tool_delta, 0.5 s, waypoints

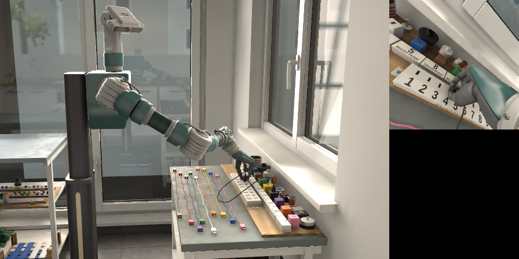R 231 574 1733, 2 100 0, 100 -2 8, 3, tips 15 34 124, 19 59 125, 6 45 63, -10 43 56, -22 42 51. Base. Camera 1434, 0 20 98, 100 -1 0

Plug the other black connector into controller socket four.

R499499509499501495497t503525490i500476490m500500501r500500500l501500500 B500500500
